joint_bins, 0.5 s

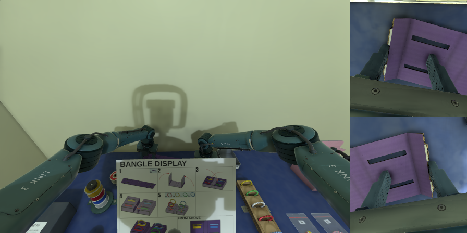R joints 84 20 -121 67 -86 64 -119, 527 -173 19, -2 -12 -99, -21 -97 13, 60. L joints 77 8 -115 38 96 -66 21, 601 165 19, 3 12 -99, -19 -97 -12, 61. Torso joints 431. Base. Camera 115 0 603, 86 0 -51, 0 -100 0

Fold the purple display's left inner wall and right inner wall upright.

126 99 119 102 126 157 134 68 128 107 112 119 108 114 151 72 128 128 128 128
